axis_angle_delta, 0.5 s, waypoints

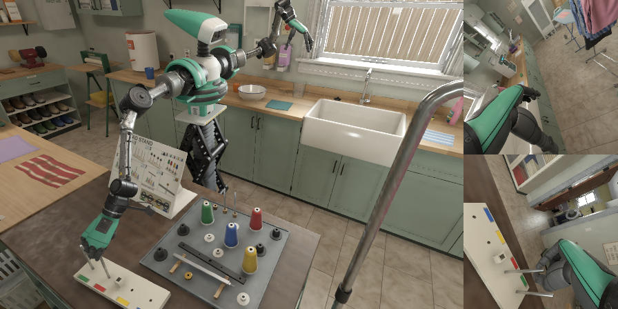R 118 -892 146, -36 -17 -91, 30 -95 6, 1, tips 14 34 124, 16 56 126, 6 44 66, -10 41 58, -21 39 54. L 425 230 600, 0 1 -100, -100 0 0, 96, tips 15 12 123, 21 -106 124, 4 -106 125, -13 -107 122, -28 -104 102. Base. Camera 690 -1168 826, -35 77 -53, 91 42 1

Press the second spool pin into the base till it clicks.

right position: 0.0 0.0 0.0; gripper: 1.2; thumb: 0.0 -0.6 0.0; index: -0.1 0.9 -0.1; middle: 0.0 0.1 0.5; ring: 0.0 0.0 0.5; little: 0.0 0.1 0.4
left position: 0.0 0.0 0.0
base: 0.0 0.0 0.0
